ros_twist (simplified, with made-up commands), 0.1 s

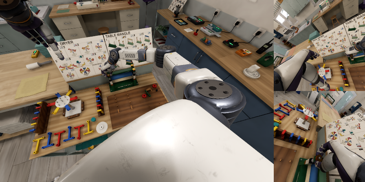R 663 -187 209, 0 -1 -100, 62 78 -1, 16, tips 15 31 124, 23 61 124, 6 64 125, -10 40 61, -21 40 55. L 563 -6 569, 0 0 -100, -100 0 0, 96, tips 15 12 123, 21 -106 124, 4 -106 125, -13 -107 122, -28 -104 102. Base. Head -39 57. Camera 104 -44 783, 42 -34 -84, -63 -78 0

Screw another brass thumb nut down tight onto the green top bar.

right_twist: {linear: {x: -0.005, y: -0.003, z: 0.001}, angular: {x: 0.00, y: 0.01, z: -0.69}}
right_gripper: {position: 0.002}
right_thumb: {thumb_x: 0.000, thumb_y: 0.000, thumb_z: 0.000}
right_index: {index_x: 0.000, index_y: 0.000, index_z: 0.000}
right_middle: {middle_x: 0.000, middle_y: 0.000, middle_z: 0.000}
right_ring: {ring_x: 0.000, ring_y: 0.000, ring_z: 0.000}
right_little: {little_x: 0.000, little_y: 0.000, little_z: 0.000}
left_twist: {linear: {x: 0.000, y: 0.000, z: 0.000}, angular: {x: 0.00, y: 0.00, z: 0.00}}
left_gripper: {position: 0.096}
left_thumb: {thumb_x: 0.000, thumb_y: 0.000, thumb_z: 0.000}
left_index: {index_x: 0.000, index_y: 0.000, index_z: 0.000}
left_middle: {middle_x: 0.000, middle_y: 0.000, middle_z: 0.000}
left_ring: {ring_x: 0.000, ring_y: 0.000, ring_z: 0.000}
left_little: {little_x: 0.000, little_y: 0.000, little_z: 0.000}
cmd_vel: {linear: {x: 0.000, y: 0.000}, angular: {z: 0.00}}
head: {pan: 0.00, tilt: 0.00}
